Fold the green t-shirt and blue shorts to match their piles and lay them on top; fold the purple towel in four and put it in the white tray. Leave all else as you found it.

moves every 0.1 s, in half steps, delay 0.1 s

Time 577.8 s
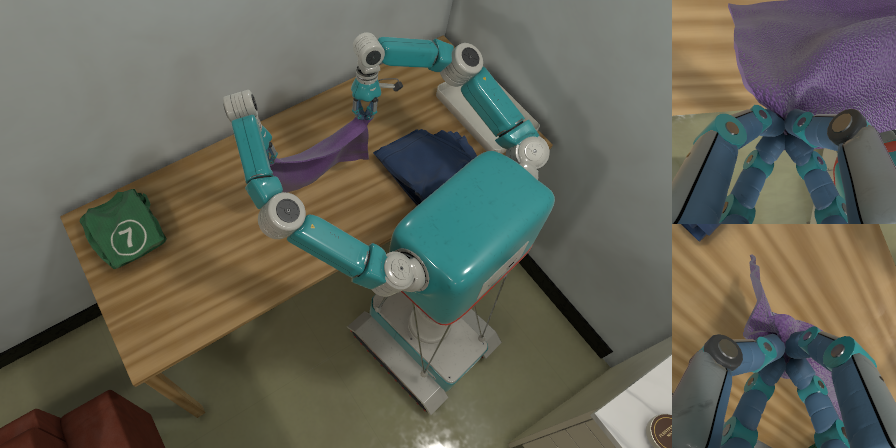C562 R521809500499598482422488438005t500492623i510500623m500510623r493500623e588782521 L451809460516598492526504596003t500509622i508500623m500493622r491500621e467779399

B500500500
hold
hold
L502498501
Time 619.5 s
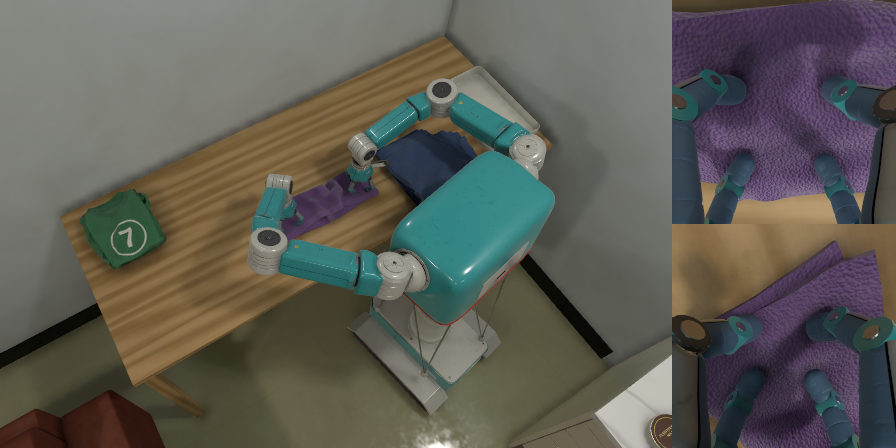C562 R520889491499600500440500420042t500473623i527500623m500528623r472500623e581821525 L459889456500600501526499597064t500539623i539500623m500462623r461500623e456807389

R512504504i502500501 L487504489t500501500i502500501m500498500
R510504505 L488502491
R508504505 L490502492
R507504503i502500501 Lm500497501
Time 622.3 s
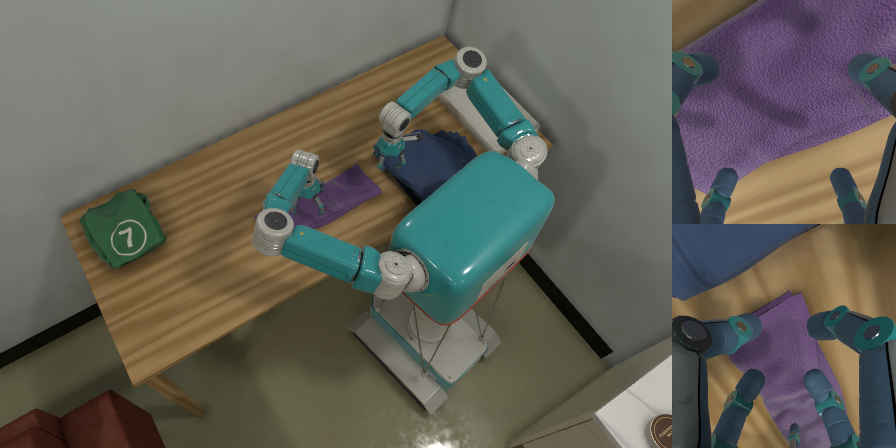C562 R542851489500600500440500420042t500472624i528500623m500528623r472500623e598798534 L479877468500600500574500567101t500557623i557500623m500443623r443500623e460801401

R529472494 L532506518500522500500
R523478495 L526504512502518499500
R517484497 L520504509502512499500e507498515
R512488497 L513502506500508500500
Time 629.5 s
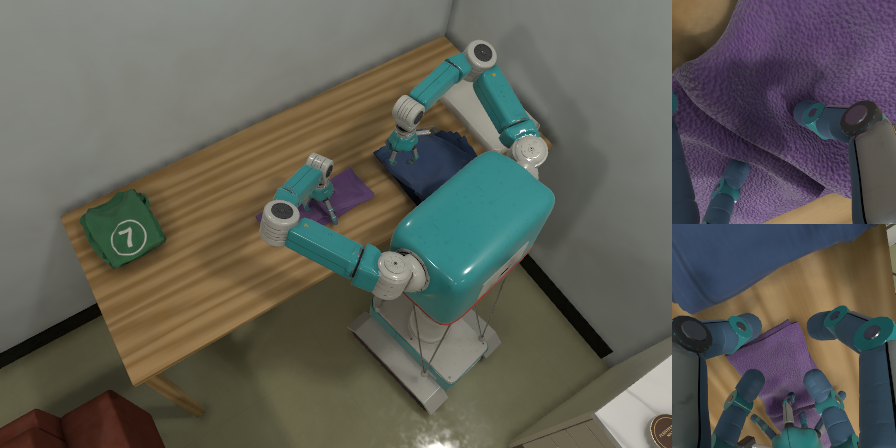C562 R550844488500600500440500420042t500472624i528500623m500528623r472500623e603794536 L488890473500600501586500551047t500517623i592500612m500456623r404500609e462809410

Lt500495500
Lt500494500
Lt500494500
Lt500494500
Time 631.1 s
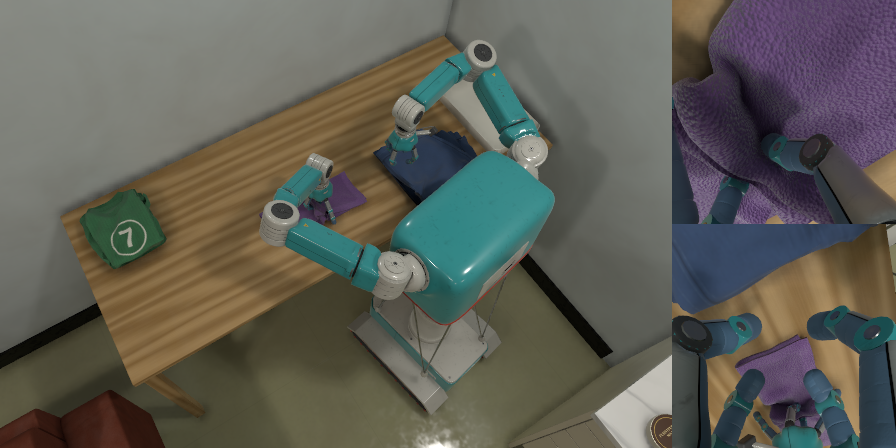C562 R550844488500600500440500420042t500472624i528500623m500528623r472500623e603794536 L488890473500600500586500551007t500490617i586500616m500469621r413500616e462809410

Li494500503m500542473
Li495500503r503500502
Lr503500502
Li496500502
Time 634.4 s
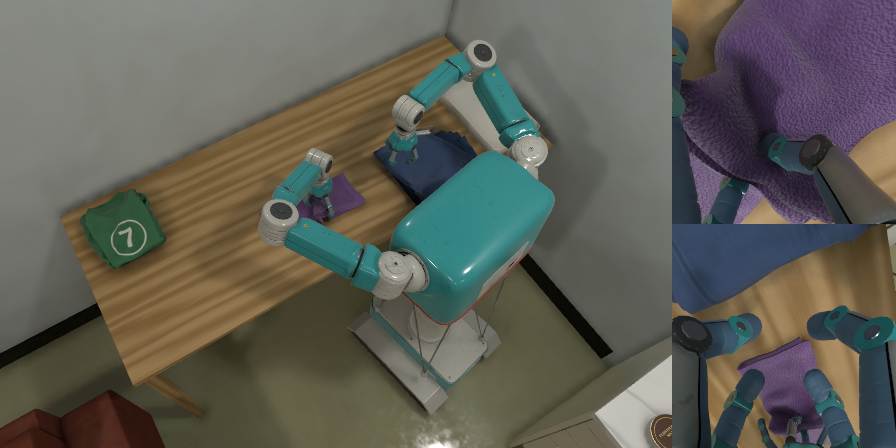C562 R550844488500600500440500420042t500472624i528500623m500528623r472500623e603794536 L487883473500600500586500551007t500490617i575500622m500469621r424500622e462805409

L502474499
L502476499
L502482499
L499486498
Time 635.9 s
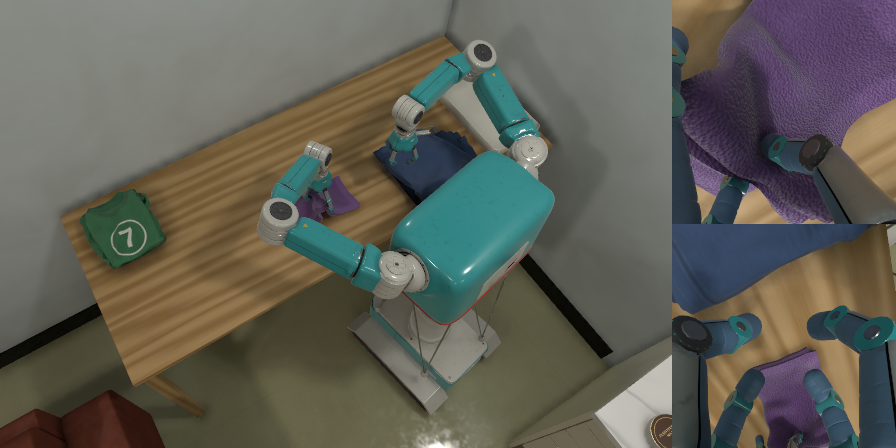C562 R550844488500600500440500420042t500472624i528500623m500528623r472500623e603794536 L487874473500600500586500551007t500490617i575500622m500469621r424500622e462801407

L502466499
L502462499
L502460499
L502460499
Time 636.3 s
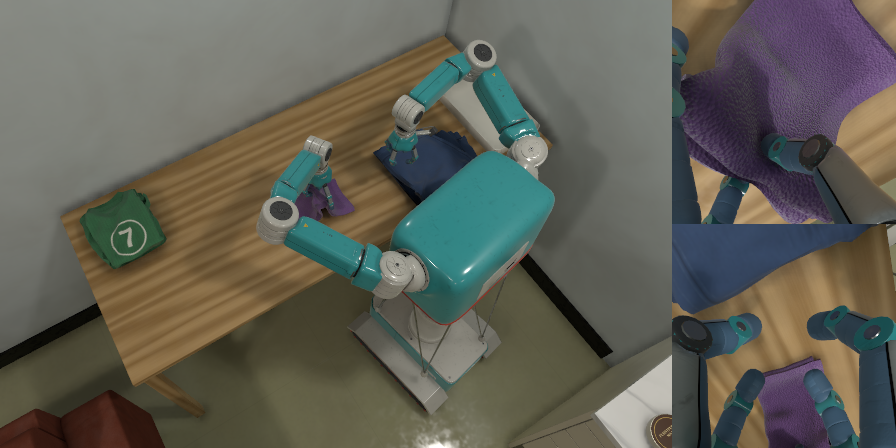C562 R550844488500600500440500420042t500472624i528500623m500528623r472500623e603794536 L487868473500600500586500551007t500490617i575500622m500469621r424500622e462798406

L502460499e505478497
L501460497e506474494
L501460497
L502460499
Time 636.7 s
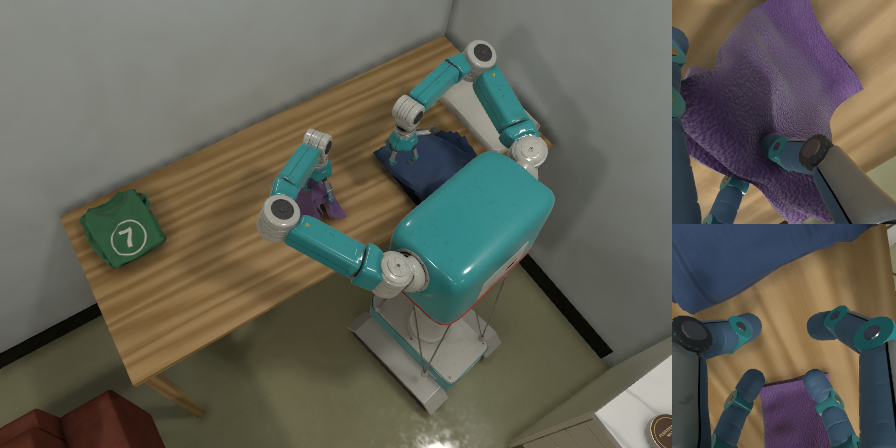C562 R550844488500600500440500420042t500472624i528500623m500528623r472500623e603794536 L487860473500600500586500551007t500490617i575500622m500469621r424500622e463793405

L502460499
L500460500
L500458500
L502460499
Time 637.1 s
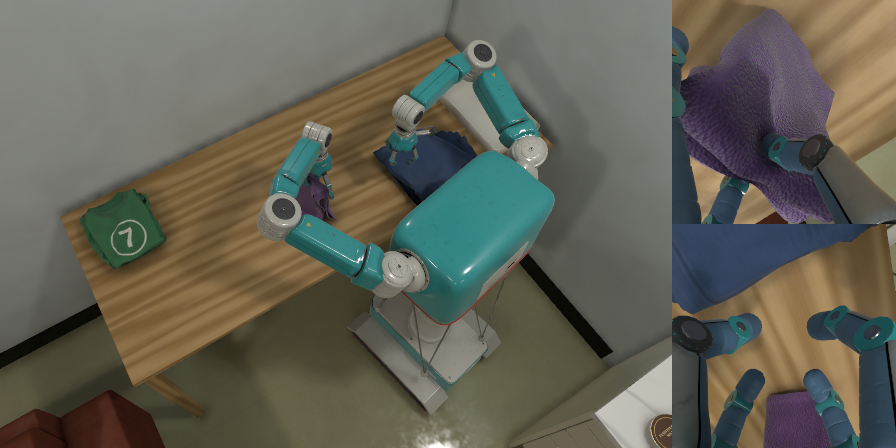C562 R550844488500600500440500420042t500472624i528500623m500528623r472500623e603794536 L487851473500600500586500551007t500490617i575500622m500469621r424500622e464789404

L501460497
L501462497
L502464499
L502470499
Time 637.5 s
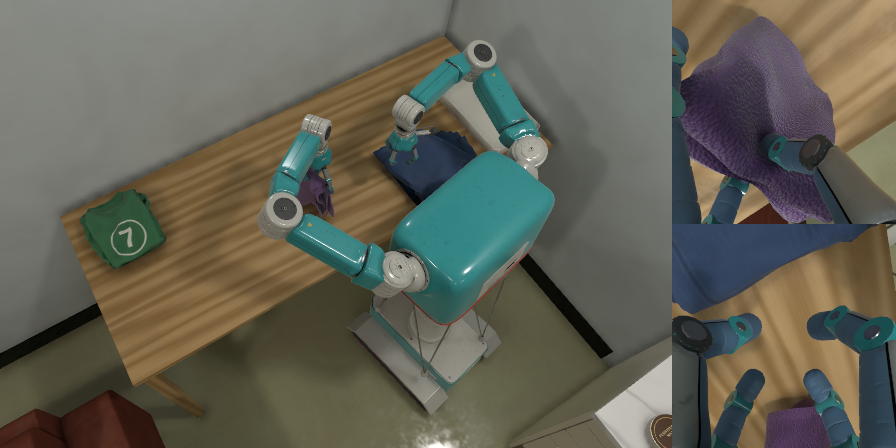C562 R550844488500600500440500420042t500472624i528500623m500528623r472500623e603794536 L487844473500600500586500551007t500490617i575500622m500469621r424500622e465786403

L503476498
L502482499
L502486499
hold
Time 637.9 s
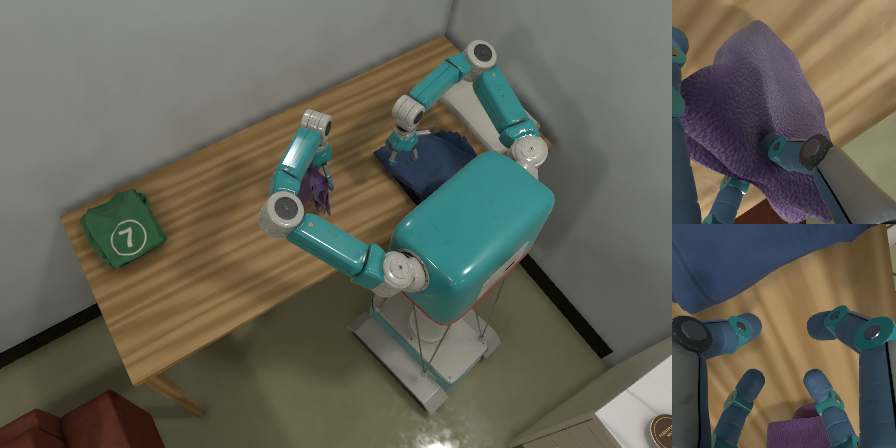C562 R550844488500600500440500420042t500472624i528500623m500528623r472500623e603794536 L487839473500600500586500551007t500490617i575500622m500469621r424500622e466784403

hold
hold
hold
hold
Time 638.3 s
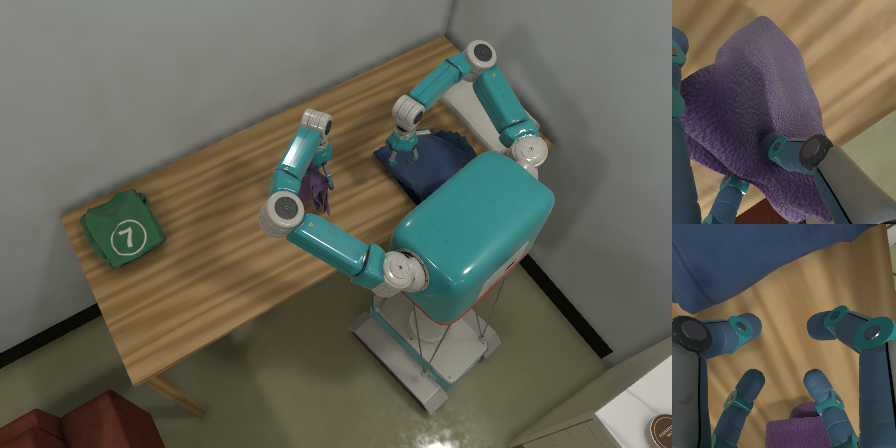C562 R550844488500600500440500420042t500472624i528500623m500528623r472500623e603794536 L487839473500600500586500551007t500490617i575500622m500469621r424500622e466784403

hold
hold
hold
hold
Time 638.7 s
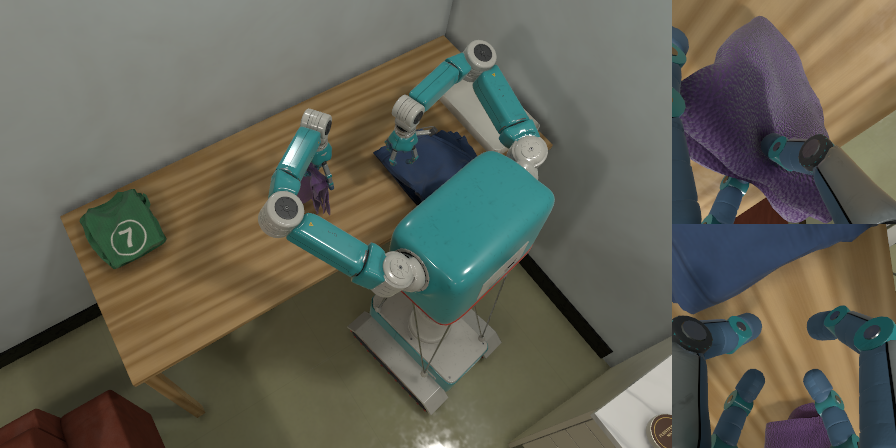C562 R550844488500600500440500420042t500472624i528500623m500528623r472500623e603794536 L487839473500600500586500551007t500490617i575500622m500469621r424500622e466784403

hold
hold
hold
hold
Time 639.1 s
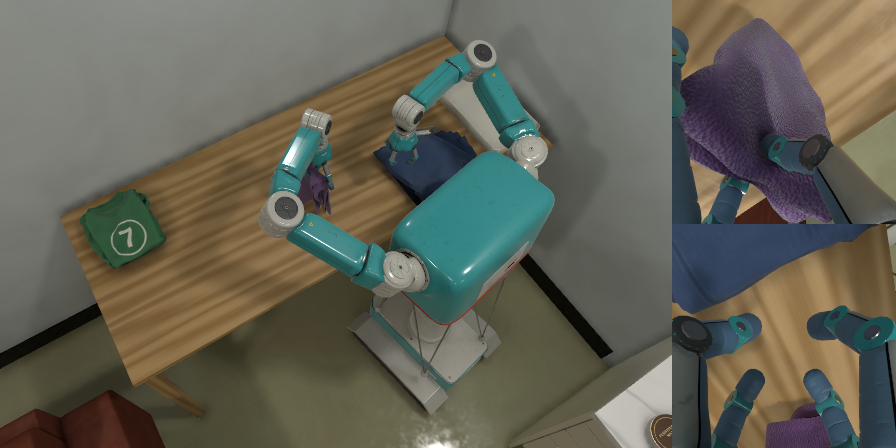C562 R550844488500600500440500420042t500472624i528500623m500528623r472500623e603794536 L487839473500600500586500551007t500490617i575500622m500469621r424500622e466784403

hold
hold
hold
hold
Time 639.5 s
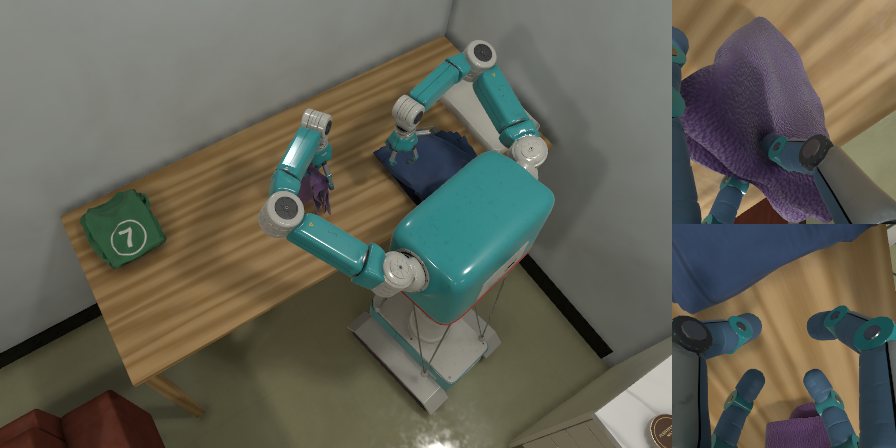C562 R550844488500600500440500420042t500472624i528500623m500528623r472500623e603794536 L487839473500600500586500551007t500490617i575500622m500469621r424500622e466784403

hold
hold
hold
hold
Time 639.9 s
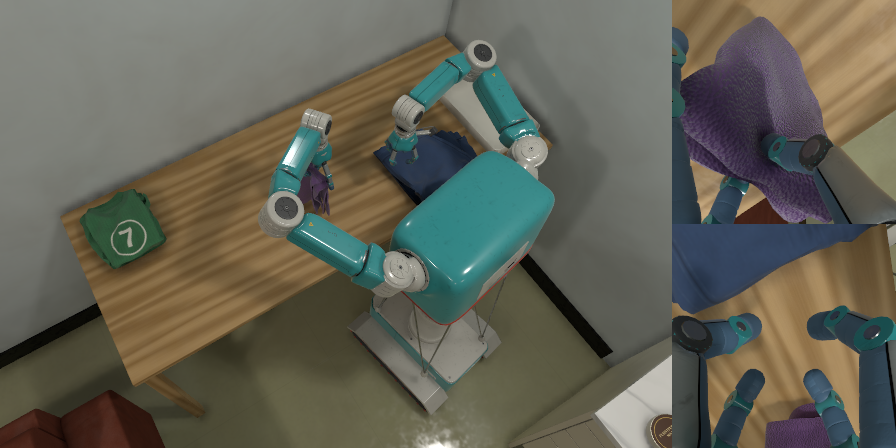C562 R550844488500600500440500420042t500472624i528500623m500528623r472500623e603794536 L487839473500600500586500551007t500490617i575500622m500469621r424500622e466784403

hold
hold
hold
hold
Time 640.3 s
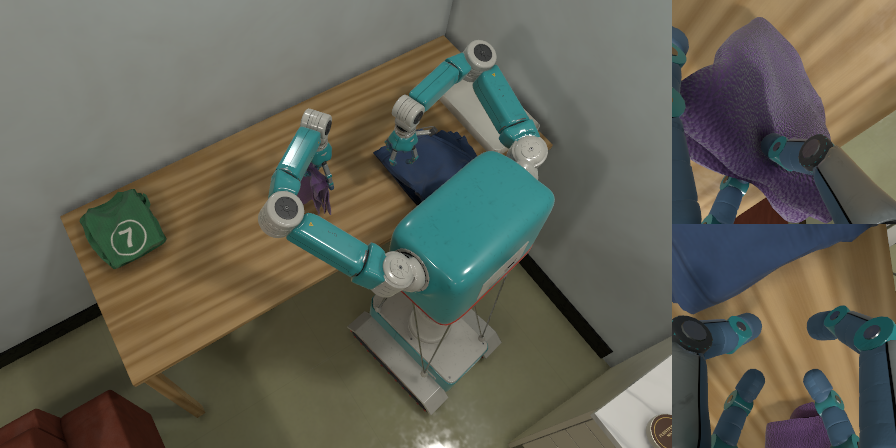C562 R550844488500600500440500420042t500472624i528500623m500528623r472500623e603794536 L487839473500600500586500551007t500490617i575500622m500469621r424500622e466784403

hold
hold
hold
hold
hold
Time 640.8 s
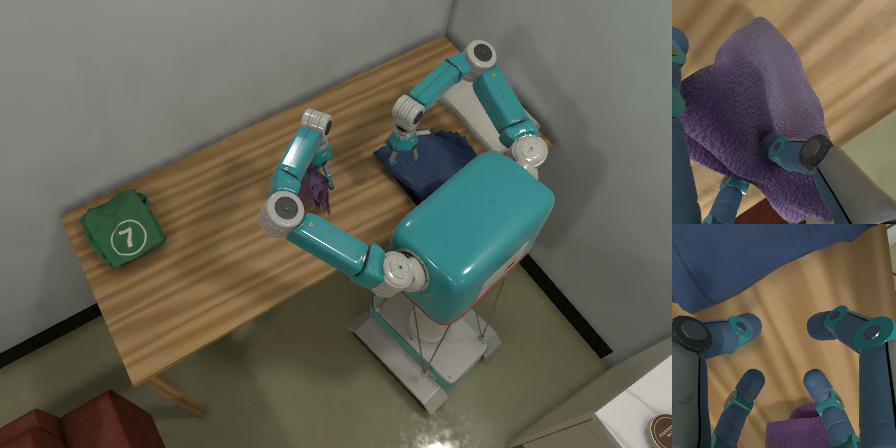C562 R550844488500600500440500420042t500472624i528500623m500528623r472500623e603794536 L487839473500600500586500551007t500490617i575500622m500469621r424500622e466784403

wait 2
R502496499 L501494497
R502486499e498502501 L501484497e496504500
R501468497e495502503 L502468499e489504502
R501454497e494492501 L502454499e490496503
R502446499e496482500 L501444497e495486503
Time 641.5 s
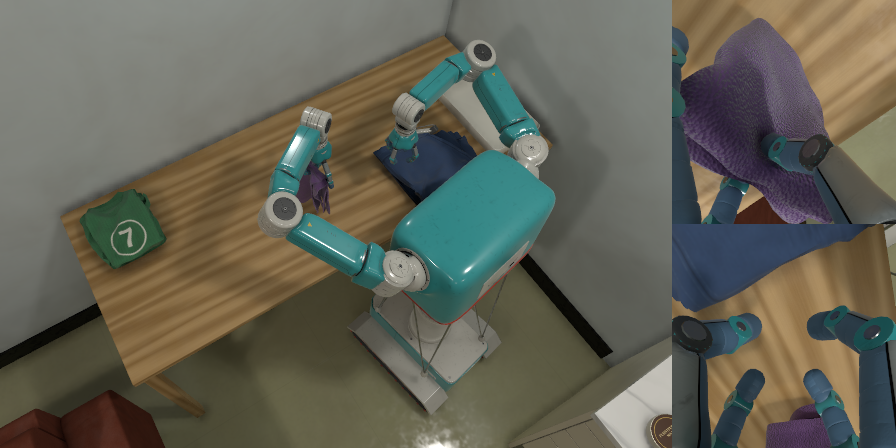C562 R550841488500600500440500420042t500472624i528500623m500528623r472500623e602794536 L487836473500600500586500551007t500490617i575500622m500469621r424500622e465785403

R503448498e497480499 L501446497e497484502
R502458499e497480499 L502458499e498482504
R500460500e497480499 L502460499e498482504
R500462500e497482499 L502462499e498484504
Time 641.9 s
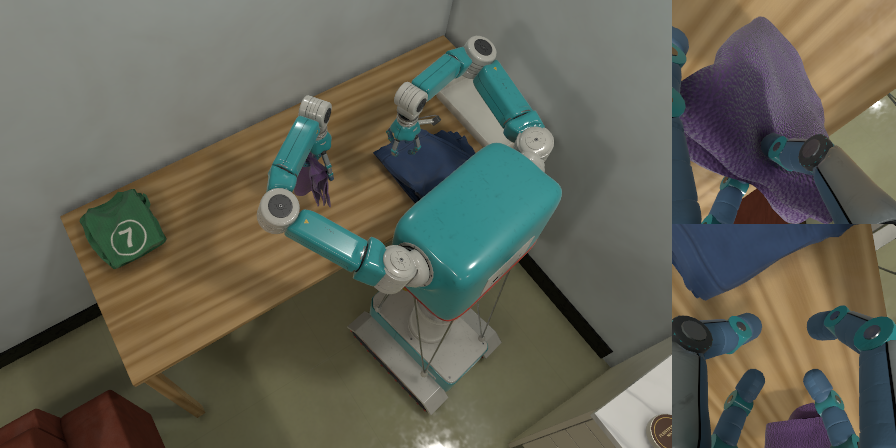C562 R550831488500600500440500420042t500472624i528500623m500528623r472500623e602789536 L487825473500600500586500551007t500490617i575500622m500469621r424500622e464781404

R501474497e497490499 L501474497e497490502
Re498502501 Le496502500
hold
hold
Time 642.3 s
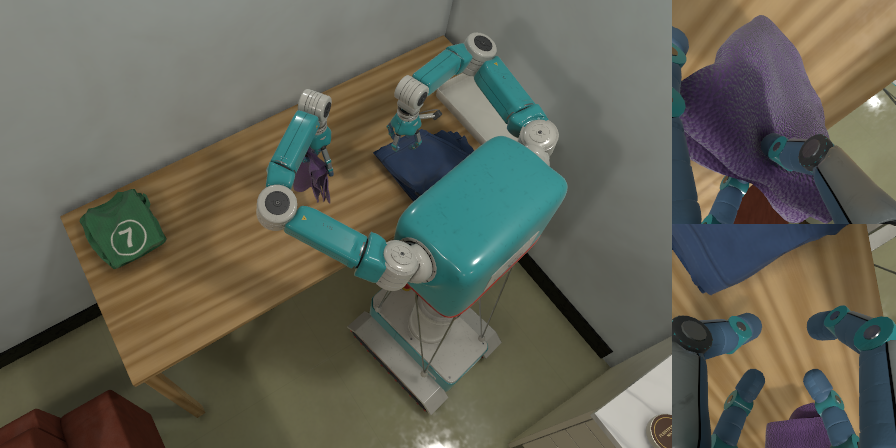C562 R550826488500600500440500420042t500472624i528500623m500528623r472500623e601787536 L487820472500600500586500551007t500490617i575500622m500469621r424500622e464779404

hold
L502494499
hold
hold
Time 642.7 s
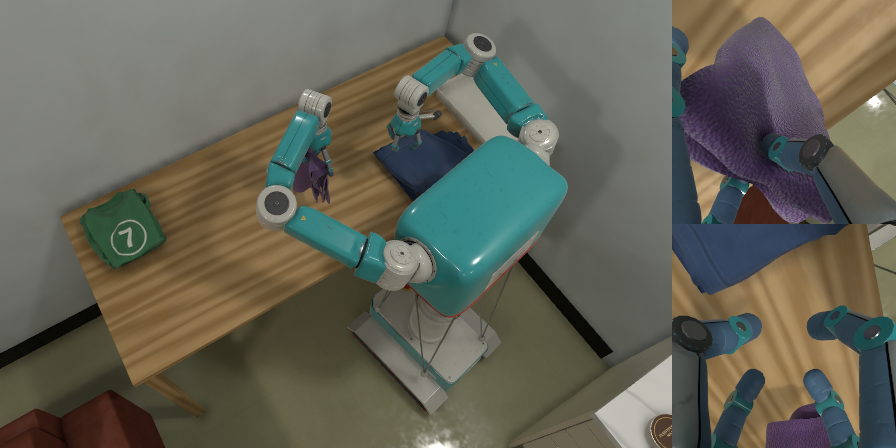C562 R550826488500600500440500420042t500472624i528500623m500528623r472500623e601787536 L487820473500600500586500551007t500490617i575500622m500469621r424500622e464779405

hold
hold
L501496497 B500500499
R503496498 B500500497
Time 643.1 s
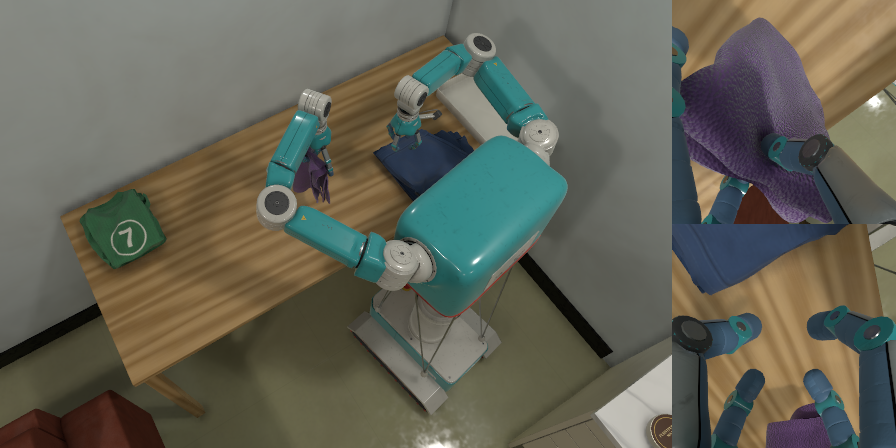C562 R550826488500600500440500420042t500472624i528500623m500528623r472500623e601787536 L487820473500600500586500551007t500490617i575500622m500469621r424500622e464779405

R504496500 L498498497 B499500495
R505496501500502500500 L498498497 B499500493
R508498502 L499496494500498500500 B499500491
R508498502500502500500 L496494493 B498500489
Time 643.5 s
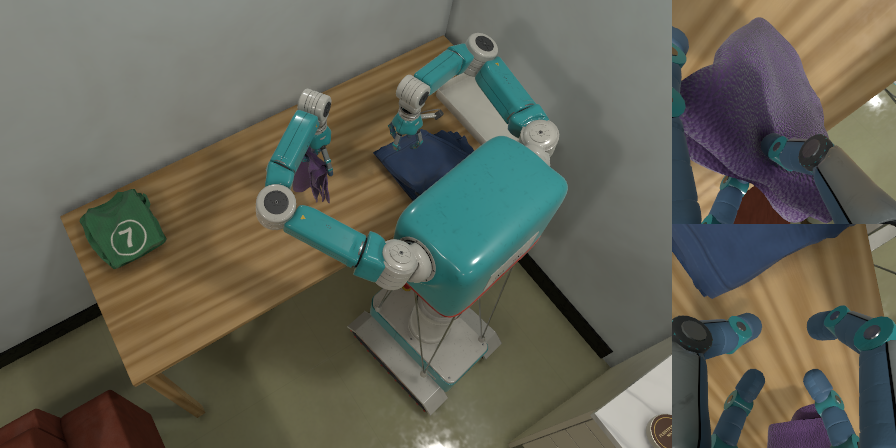C562 R551825488500600500438500421042t500472624i528500623m500528623r472500623e602787536 L487820473500600500587500550007t500490617i575500622m500469621r424500622e463779405

R508498502 L495496492500498500500 B498499487
R507496500500502500500 L494496490500496500500 B498499486
R506496501 L490496488500496500500 B498498486
R506498501 L488496486500496500500 B497497484
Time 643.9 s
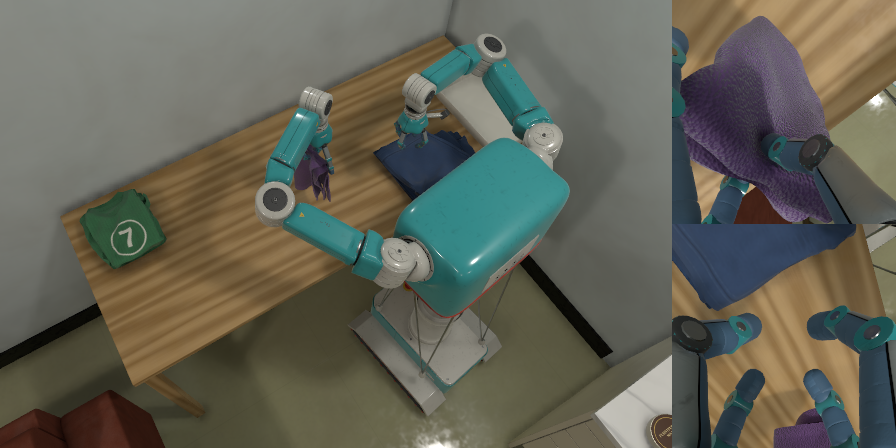C562 R555826490500600500435500424042t500472624i528500623m500528623r472500623e608787535 L488820475500600500587500549007t500490617i575500622m500469621r424500622e463779407

R507498500 L489496483500494500500 B497497483
R507496500501502502500 L487496482500494500500 B497496481
R507496503 L486498483500494500500 B497496479
R507498502500502500500 L486498481500494500500 B496495477
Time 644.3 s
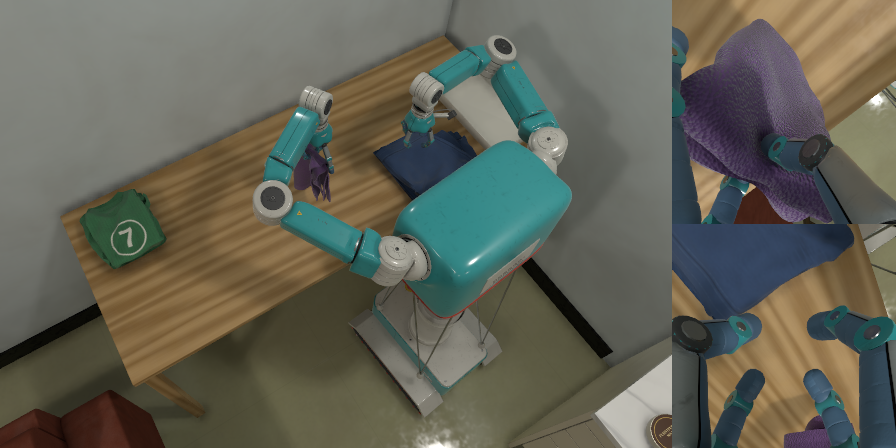C562 R560825490500600500431500428042t500472624i528500623m500528623r472500623e615787533 L488820475500600500588500548007t500490617i575500622m500469621r424500622e461779408

R510498503 L486496481500494500500 B496494477
R508496501500502500500 L483496478500492500500 B496493475
R508496501 L483496478500492500500 B496492474
R507498502 L482498478500492500500 B495491472
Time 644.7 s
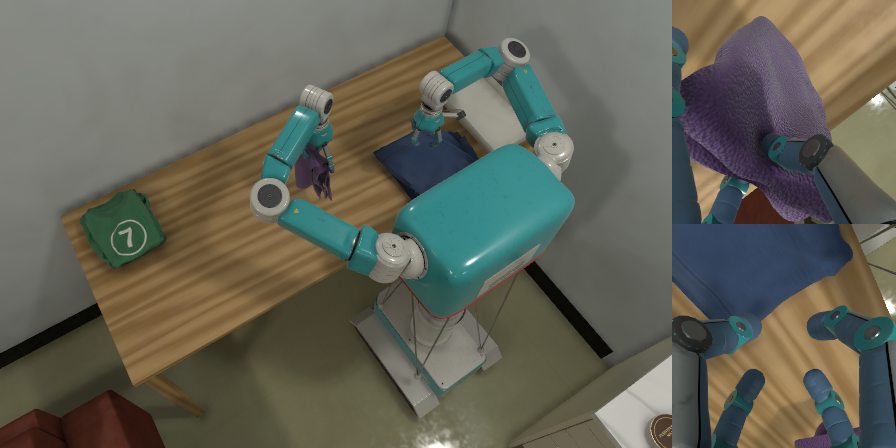C562 R567825491500600500426500433042t500472624i528500623m500528623r472500623e624787531 L488820476500600500588500548007t500490617i575500622m500469621r424500622e459780410

R508498501 L482496476500492500500 B495491472
R508496501500502500500 L482496473500492500500 B495490470
R508496500 L481496474500492500500 B496489469
R507498502 L481498474500490500500 B496488468
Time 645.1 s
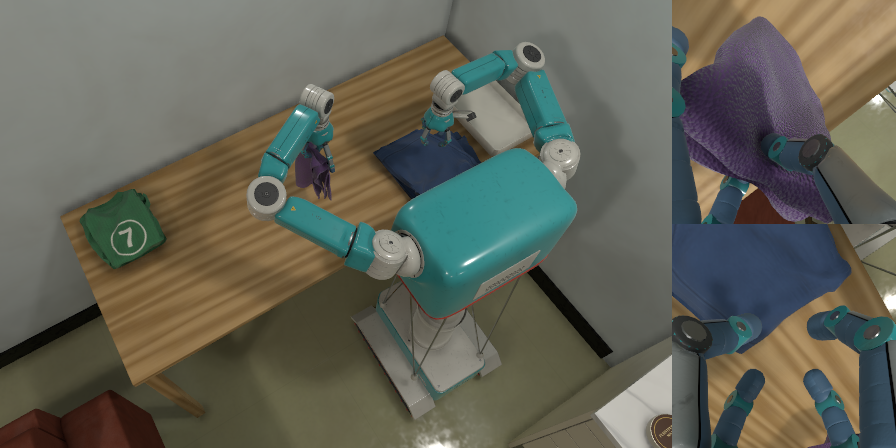C562 R574825491500600500421500439042t500472624i528500623m500528623r472500623e634787527 L489820476500600500588500547007t500490617i575500622m500469621r424500622e457780411

R506498503 L480498474500490500500 B495487470
R504498501 L477496469500490500500 B495486470
R506496497 L478494468501492501500 B496485466
R508498500 L481496474500492500500 B496484467
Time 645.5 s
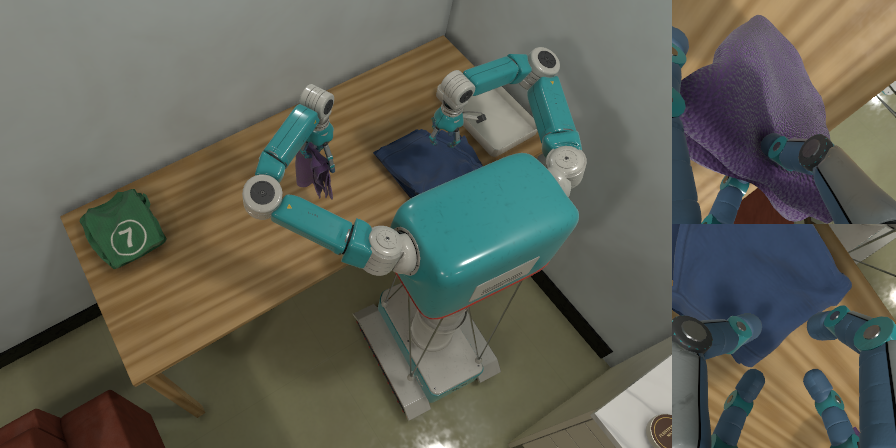C562 R582825491500600500416500445042t500472624i528500623m500528623r472500623e644788522 L489820476500600500588500547007t500490617i575500622m500469621r424500622e455779412

R506498502500502500500 L480500477500490500500 B496483468
R504496498 L478498470500490500500 B497482467
R507496498 L481494469500492500500 B498481467
L481496472500492500500 B498480470
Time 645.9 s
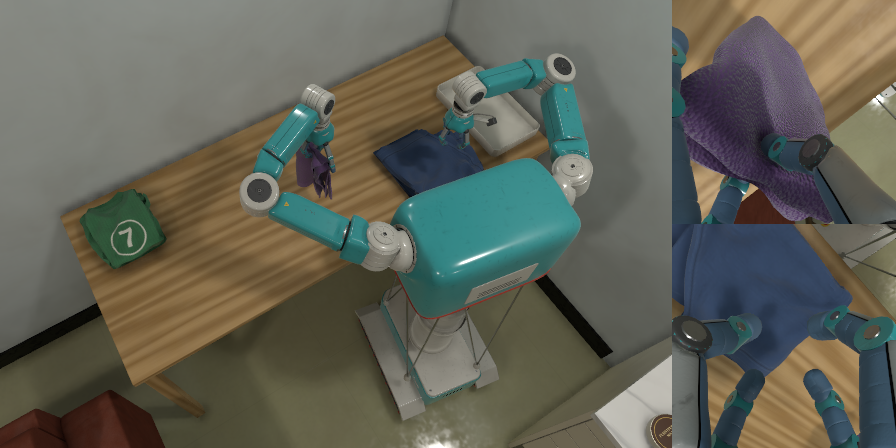C562 R589825490500600500412500452042t500472624i528500623m500528623r472500623e653788516 L489820476500600500588500547007t500490617i575500622m500469621r424500622e453779414

R502498501500498500500 L481498473500490500500 B498479470
L479496472500490500500 B498479469
R504496498 L483496473500492500500 B499478469
R506498499 L484496477500494500500 B500477469
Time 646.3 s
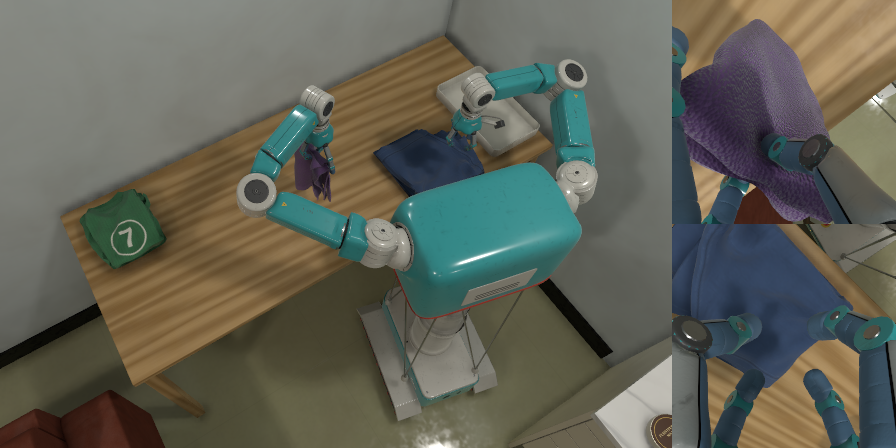C562 R594825488500600500410500456042t500472624i528500623m500528623r472500623e660788510 L489820474500600500588500548007t500490617i575500622m500469621r424500622e451779413

L485498480500494500500 B501476472
R498498499 L482498476500492500500 B501475475
R498496496500498500500 L482496472500492500500 B502475478
R498496496 L485496472500492500500 B502474479
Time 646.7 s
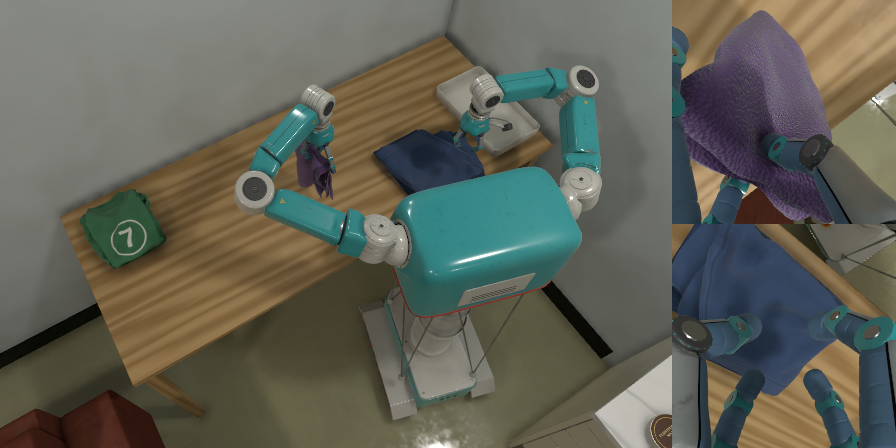C562 R599826487500600500408500462042t500472624i528500623m500528623r472500623e667788504 L489820475500600500588500548007t500490617i575500622m500469621r424500622e450778414

R499498502500498500500 L487496478500494500500 B502473483
R495498501500498500500 L485498478500494500500 B502473485
L488496477500494500500 B503472486
R497496496500498500500 L490496481 B503472489
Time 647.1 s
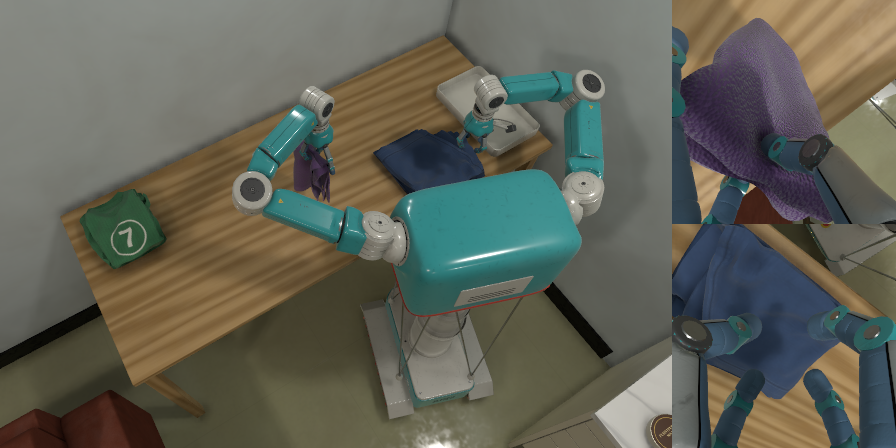C562 R602826486500600500407500464042t500472624i528500623m500528623r472500623e670788501 L488820474500600500587500549007t500490617i575500622m500469621r424500622e449778413

R497498501500496500500 L492498486500496500500 B503471493
R493498501 L492498485500496500500 B503471495
L494496486500496500500 B503471496
R496496498502498501500 L497496489
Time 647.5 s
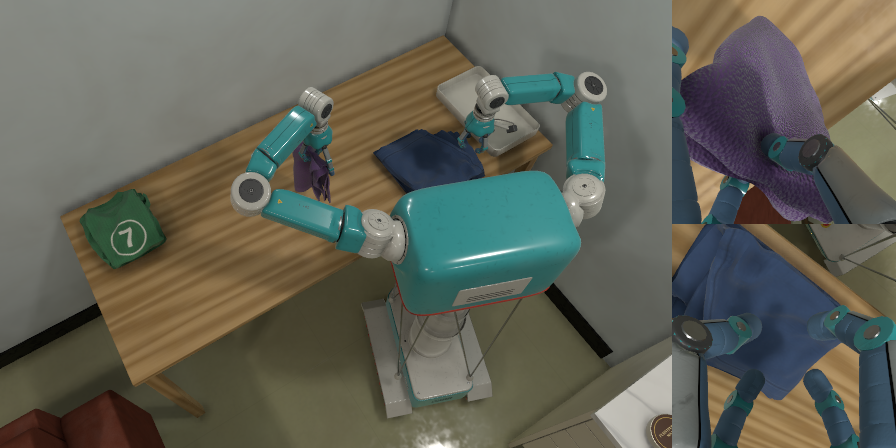C562 R602826486500600500407500464042t500472624i528500623m500528623r472500623e671788499 L488820473500600500587500549007t500490617i575500622m500469621r424500622e448777412

R496498498 L497496494500498500500
R496498498500498500500 L498498495
L497498494500498500500
R498496499 L498496495
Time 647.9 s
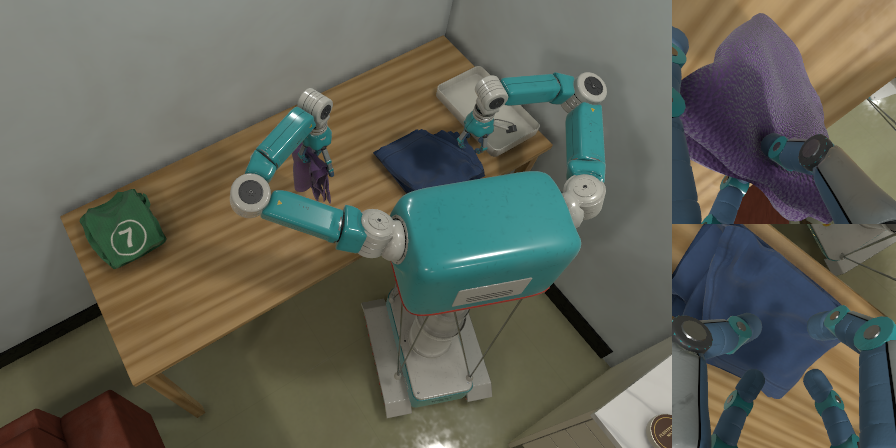C562 R602826486500600500407500463042t500472624i528500623m500528623r472500623e671788498 L487820472500600500587500550007t500490617i575500622m500469621r424500622e448777411

R498498499
hold
hold
B500500500
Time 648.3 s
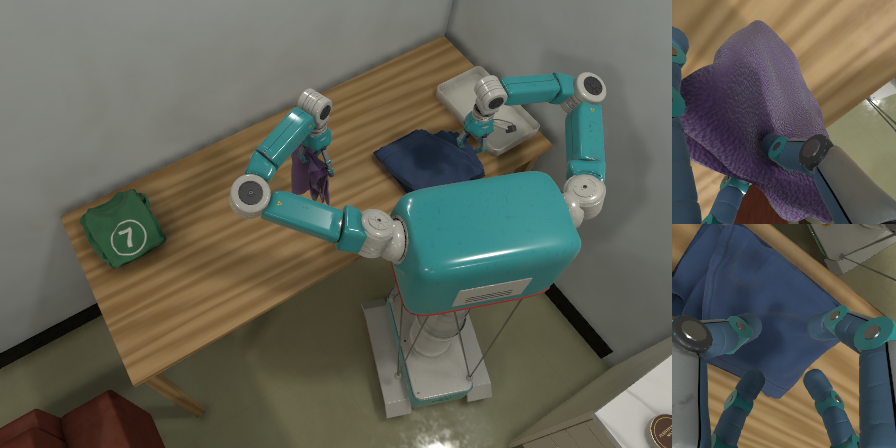C562 R601826486500600500407500463042t500472624i528500623m500528623r472500623e670788498 L487820472500600500586500551007t500490617i575500622m500469621r424500622e448777411

hold
hold
R496498500500498500500 L496496494500498500500
L494500495
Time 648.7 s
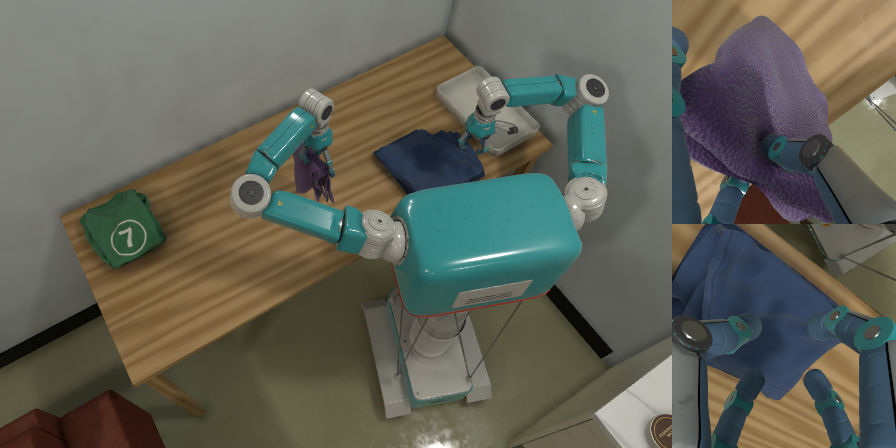C562 R602826485500600500407500464042t500472624i528500623m500528623r472500623e671788497 L488820471500600500587500550007t500490617i575500622m500469621r424500622e448777412

L499496493
R504494493 L504494497
L504496505
R502498501500502500500
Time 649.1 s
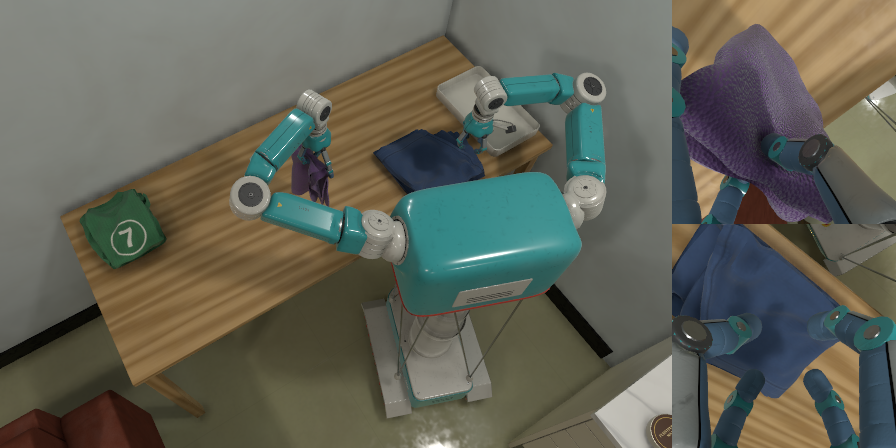C562 R601825486500600500407500463042t500472624i528500623m500528623r472500623e670788498 L487820471500600500586500551007t500490617i575500622m500469621r424500622e448777410

R503498499 L500498500
hold
hold
hold
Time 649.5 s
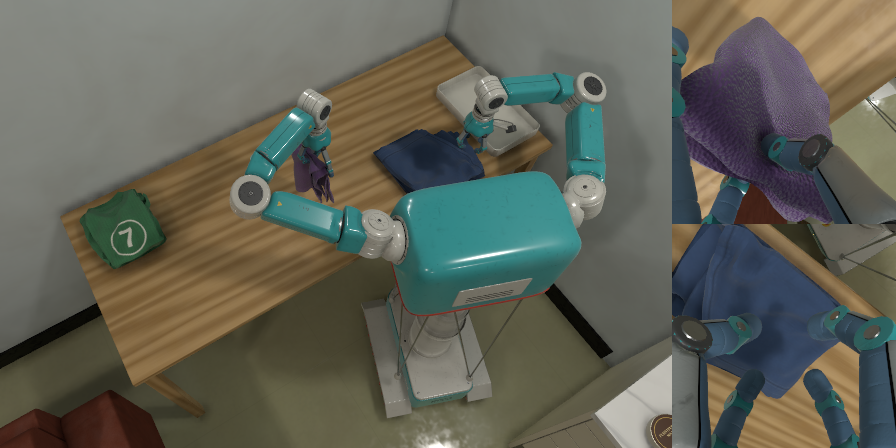C562 R602825486500600500407500463042t500472624i528500623m500528623r472500623e670788499 L487820471500600500586500551007t500490617i575500622m500469621r424500622e448777411

hold
hold
hold
hold
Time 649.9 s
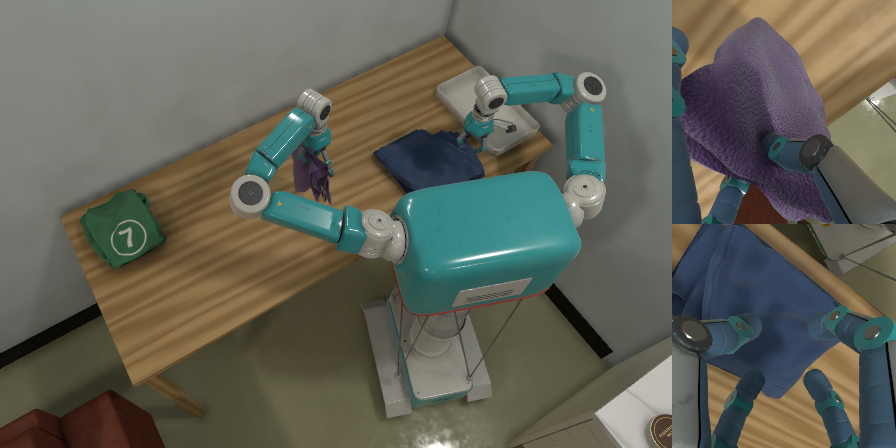C562 R601825486500600500407500463042t500472624i528500623m500528623r472500623e670788499 L487820471500600500586500551007t500490617i575500622m500469621r424500622e448777411

hold
hold
hold
hold
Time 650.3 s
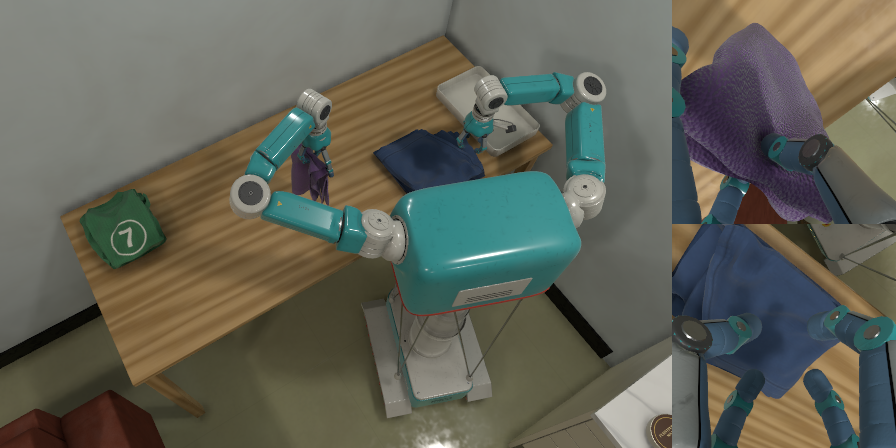C562 R601825486500600500407500463042t500472624i528500623m500528623r472500623e670788499 L487820471500600500586500551007t500490617i575500622m500469621r424500622e448777411

hold
hold
hold
hold
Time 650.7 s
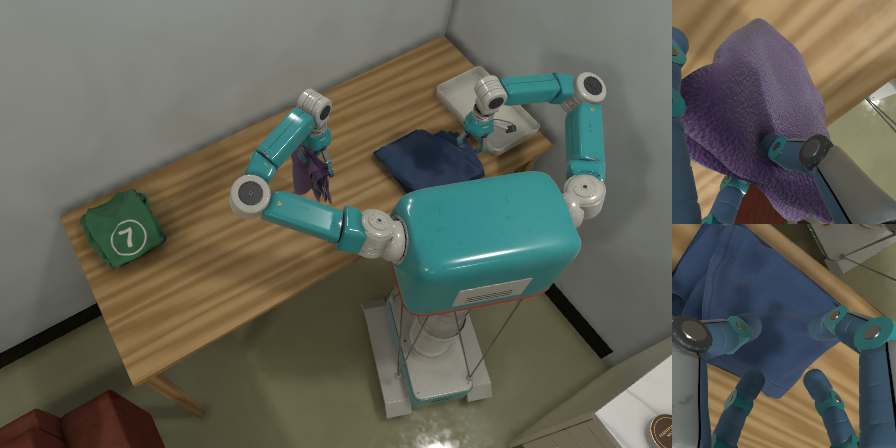C562 R601825486500600500407500463042t500472624i528500623m500528623r472500623e670788499 L487820471500600500586500551007t500490617i575500622m500469621r424500622e448777411

hold
hold
hold
hold
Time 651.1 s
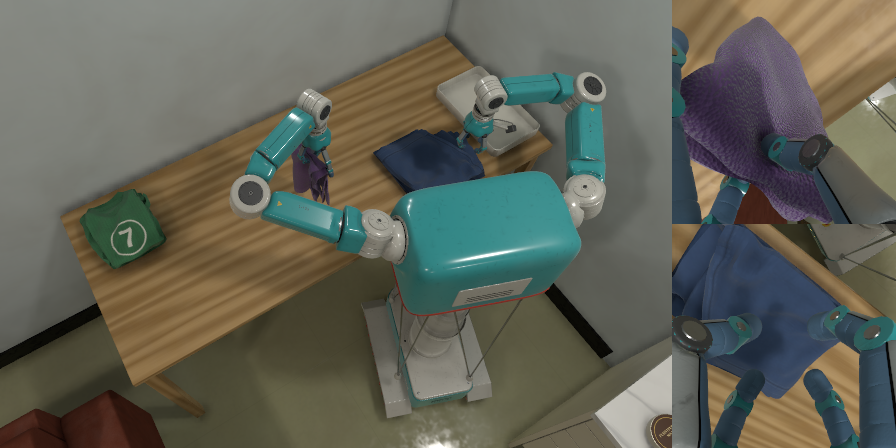C562 R601825486500600500407500463042t500472624i528500623m500528623r472500623e670788499 L487820471500600500586500551007t500490617i575500622m500469621r424500622e448777411

hold
hold
hold
hold
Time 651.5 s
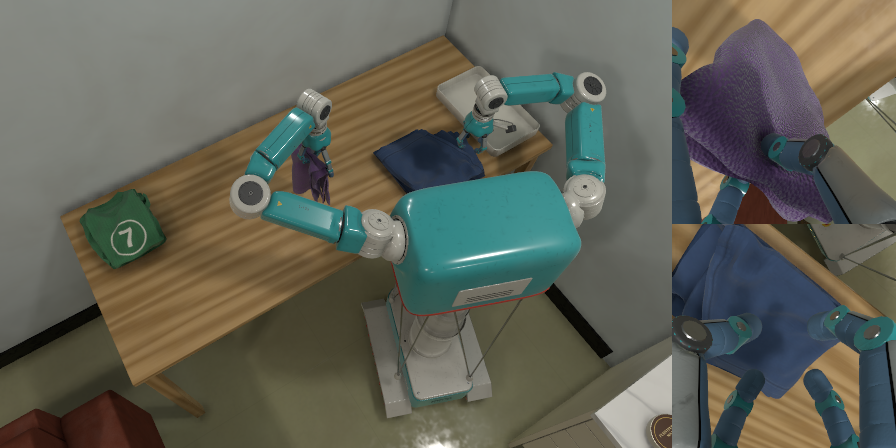C562 R601825486500600500407500463042t500472624i528500623m500528623r472500623e670788499 L487820471500600500586500551007t500490617i575500622m500469621r424500622e448777411

hold
hold
hold
hold
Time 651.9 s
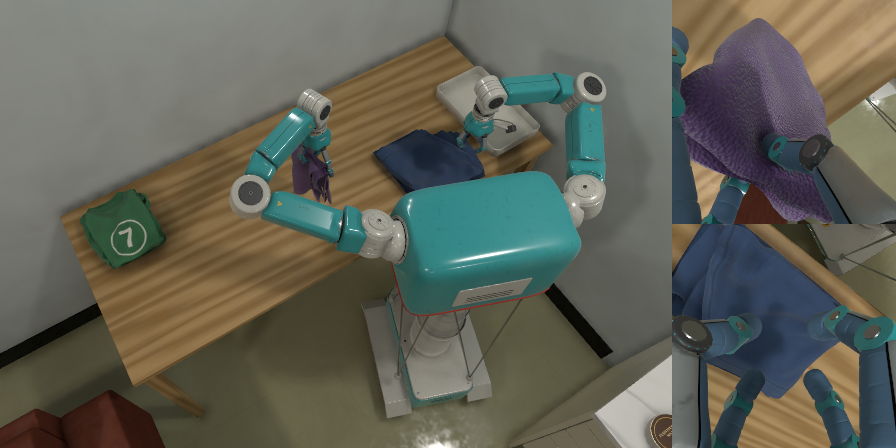C562 R601825486500600500407500463042t500472624i528500623m500528623r472500623e670788499 L487820471500600500586500551007t500490617i575500622m500469621r424500622e448777411

hold
hold
hold
hold
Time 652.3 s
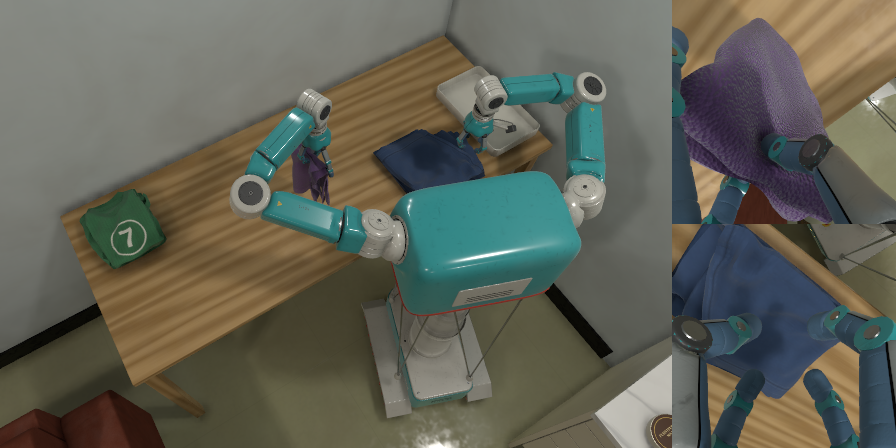C562 R601825486500600500407500463042t500472624i528500623m500528623r472500623e670788499 L487820471500600500586500551007t500490617i575500622m500469621r424500622e448777411

hold
hold
hold
hold
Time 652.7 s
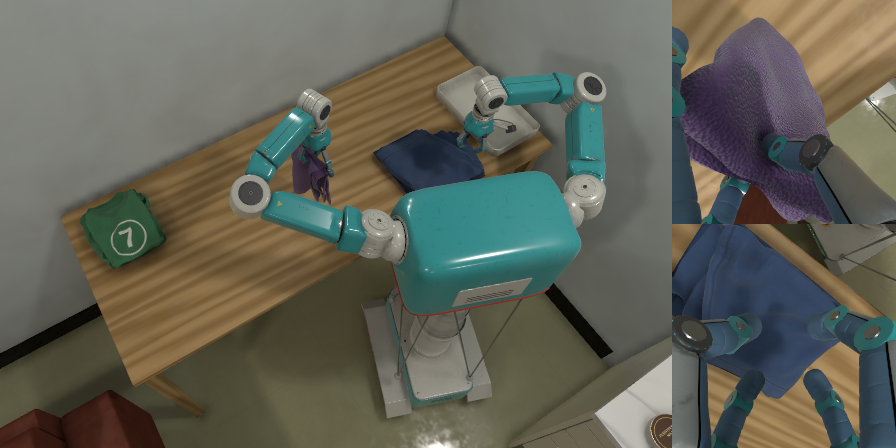C562 R601825486500600500407500463042t500472624i528500623m500528623r472500623e670788499 L487820471500600500586500551007t500490617i575500622m500469621r424500622e448777411

hold
hold
hold
hold
